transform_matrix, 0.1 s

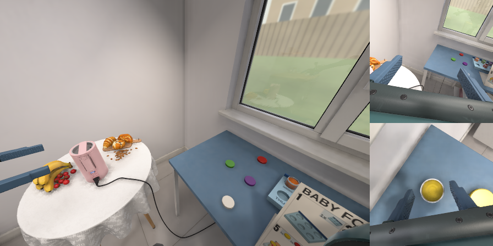R 61 -857 823, -13 -45 -88, -96 29 -1, 70. L 417 322 1135, 62 -76 -19, -78 -63 -1, 110. Base. Camera 118 -17 1387, 84 -16 -51, -18 -98 0
right matrix: -0.261 -0.956 -0.134 0.061 -0.842 0.293 -0.453 -0.857 0.473 -0.005 -0.881 0.823; gripper: 0.070
left matrix: 0.111 -0.777 0.619 0.417 -0.151 -0.629 -0.763 0.322 0.982 -0.009 -0.188 1.135; gripper: 0.110
base: 0.000 0.000 0.000

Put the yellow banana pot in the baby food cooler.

right matrix: -0.259 -0.957 -0.134 0.060 -0.842 0.291 -0.453 -0.858 0.473 -0.004 -0.881 0.809; gripper: 0.030
left matrix: 0.111 -0.777 0.619 0.417 -0.151 -0.629 -0.762 0.322 0.982 -0.009 -0.187 1.135
